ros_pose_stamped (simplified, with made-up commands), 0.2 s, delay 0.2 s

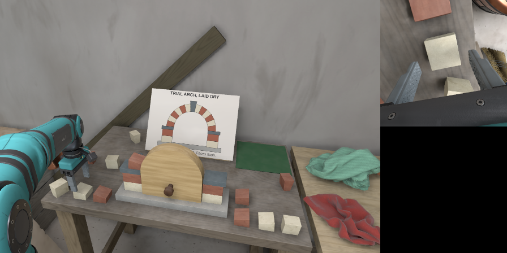R 497 75 68, 0 0 -100, -97 26 0, 70. Base. Camera -253 -265 696, 88 -7 -48, -7 -100 2
pose: {position: {x: 0.4966, y: 0.0750, z: 0.0678}, orientation: {x: 0.609, y: -0.793, z: 0.000, w: 0.002}}
gripper: {position: 0.0697}
base: {forward: 0.0000, left: 0.0000, turn_left: 0.000}

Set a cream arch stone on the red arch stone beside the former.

pose: {position: {x: 0.4972, y: 0.0744, z: 0.0305}, orientation: {x: 0.609, y: -0.793, z: 0.000, w: 0.002}}
